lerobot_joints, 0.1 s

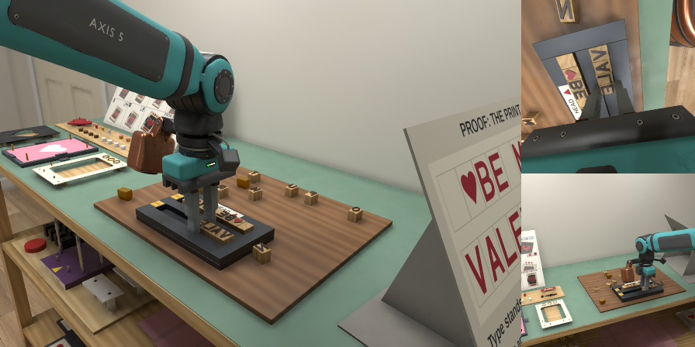R joints 6 4 108 0 68 -77, 670 -61 44, 0 0 -100, -95 32 0, 23. Camera 192 -351 351, 86 34 -37, 38 -92 3
{"j1.pos": 5.7, "j2.pos": 3.7, "j3.pos": 107.9, "j4.pos": 0.0, "j5.pos": 68.2, "j6.pos": -77.0, "grip.pos": 21}

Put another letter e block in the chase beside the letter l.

{"j1.pos": 5.7, "j2.pos": 3.6, "j3.pos": 108.0, "j4.pos": 0.0, "j5.pos": 68.2, "j6.pos": -77.0, "grip.pos": 34}
